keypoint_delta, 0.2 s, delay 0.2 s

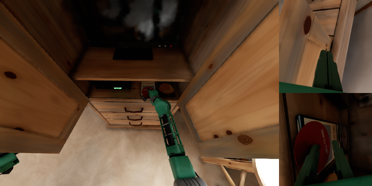R 74 643 451, -30 46 83, -16 -89 43, 29. L -557 566 76, 48 50 72, -83 0 56, 0. Base. Head 12 56. Camera 1502, 0 83 56, 100 0 0

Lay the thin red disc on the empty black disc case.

R500504530501506498499498502 L500500500496500503503500497 B500500500
